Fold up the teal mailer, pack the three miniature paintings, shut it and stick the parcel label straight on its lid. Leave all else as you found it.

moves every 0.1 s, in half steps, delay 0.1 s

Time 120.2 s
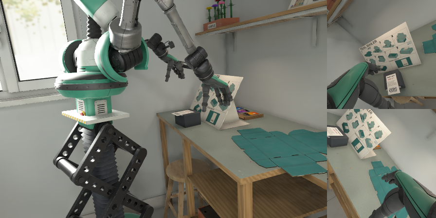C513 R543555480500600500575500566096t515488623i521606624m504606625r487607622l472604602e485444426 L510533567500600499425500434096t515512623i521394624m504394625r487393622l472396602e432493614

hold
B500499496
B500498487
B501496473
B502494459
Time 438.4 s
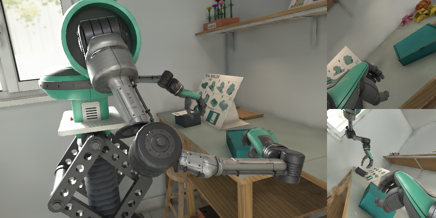C513 R560584432496564577497423564020t515529624i521564625m504565625r487565622l473567610e489547363 L528572523516599507403517482032t515476625i521429625m504428625r488427622l472426609e426518570

L444500599503488486500t500501500m500501500l500501500
L448496599503488486500
L446496601503488486500i500501500m500502500r500501500l500502500
L446496601501488486500t500496500i500502500
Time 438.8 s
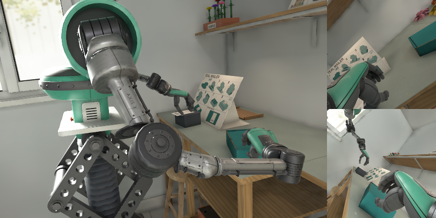C513 R560583433496564577497423564020t515529624i521564625m504565625r487565622l473567610e489547363 L518572541524597510407525475033t515477624i521429625m504429625r488429622l472426609e414506573

L446498599503488486500t500499500i500501500r500502500
L446498599502486488500t500496500i500501500m500501500r500501500
L448498599503486486500t501492498i500504499m500503499r500501500l501501500
L448496601501486486500t500499500i501500500m500501500
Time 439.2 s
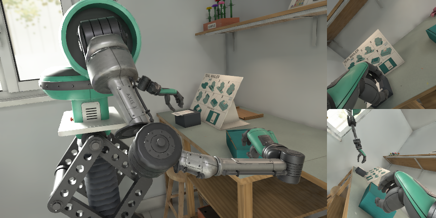C513 R560584432496564577497423564020t515529624i521564625m504565625r487565622l473567610e489547363 L506571563532594514412535467027t515473624i521431625m504431625r488430622l472428609e403484572

L450498594501488486500t500503500i500500501l500501500
L467496560t499505501i500499501
L487498524
hold
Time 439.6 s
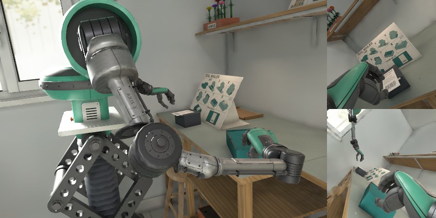C513 R560584433496564577497423564020t515529624i521564625m504565625r487565622l473567610e489547363 L499571579538591517418542462027t515474624i521432626m504432625r488431622l472429609e400478570

hold
hold
hold
hold
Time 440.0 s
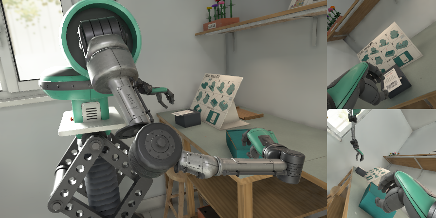C513 R560584433496564577497423564020t515529624i521564625m504565625r487565622l473567610e489547363 L499571579538591517418542462028t515475624i521432626m504432625r488431622l472429610e400478570

L498500498
hold
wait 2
L492524500510498480500
L486548499521498457500
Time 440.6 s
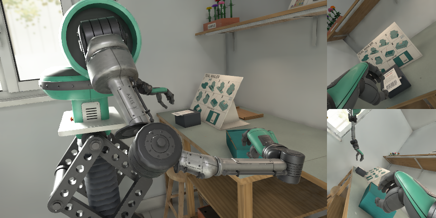C513 R560584432496564577497423564020t515529624i521564625m504565625r487565622l473567610e489547363 L498571579538591517418542462028t515475624i521432626m504432625r488431622l472429610e400478570

L483564492526502444500
L488560491524502446500
L503550495517502459500
L520536504511502476500
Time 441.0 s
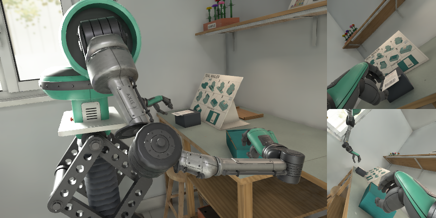C513 R560584433496564577497423564020t515529624i521564625m504565625r487565622l473567610e489547363 L497582578567568531438573471028t515475624i521432626m504432625r488431622l472429609e406500572

L532522513506500489500
L536512516
L534504515
L528502514t500497500i500504500m500503500r500503500l500503500
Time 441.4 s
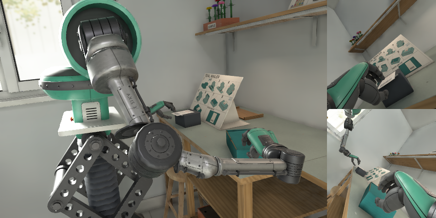C513 R560584432496564577497423564020t515529624i521564625m504565625r487565622l473567610e489547363 L503586581572561533444579474028t515475624i521432626m504432625r488431622l472429609e409507572

L517500508t500495500i500506500m500505500r500506500l500505500
Lt500495500i500506500m500505500l500505500
Lt500496500i500506500m500505500r500506500l500506500
Lt500496500i500506500m500505500r500506500l500506500
